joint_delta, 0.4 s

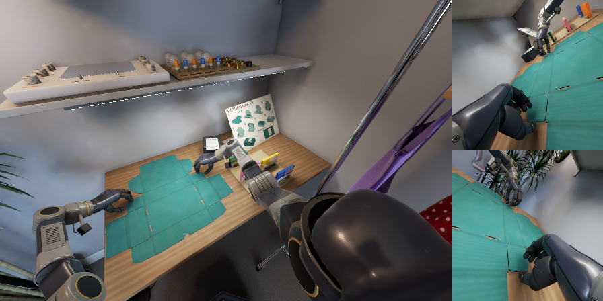R joints 23 59 -21 20 77 -74 -95, 660 -224 22, 15 30 -94, 43 84 34, 25, tips 15 27 124, 21 67 125, 4 67 125, -12 68 122, -28 70 109. L joints 4 50 23 35 40 -77 -90, 658 153 22, 16 -30 -94, -45 83 -34, 25, tips 14 -27 124, 21 -67 125, 4 -68 126, -12 -68 122, -28 -70 109. Torso joints 580. Base. Camera 107 -44 651, 66 -40 -64, -52 -86 0

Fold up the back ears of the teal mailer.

R497493500511498504507501t500499500i500500500m500499500r500500500l500501500 L496502500496499506502502t500501500i500500500m500500500r500500500l500500500 B500500500
